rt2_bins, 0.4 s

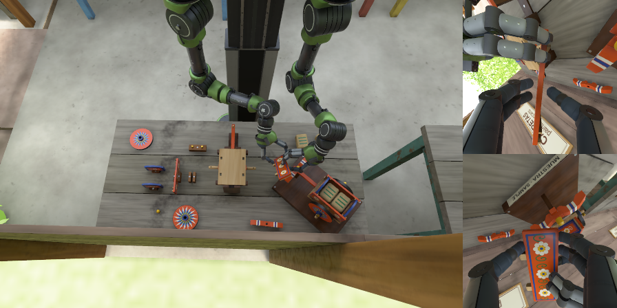R 414 126 182, 60 53 -60, -38 85 37, 47, tips 0 -30 145, 12 34 146, -12 34 147. L 455 151 229, 18 -82 -54, 57 54 -62, 21, tips 0 19 145, 12 -18 146, -12 -18 146. Base. Camera 811 -57 1302, -35 -2 -94, -2 100 -2

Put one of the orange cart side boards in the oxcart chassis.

0 128 128 128 128 128 128 190 128 128 128 128 128 128 128 128 128 128 126 127 128 128 128 233 128 123 128 128 133 128 128 133 128 128 128 128
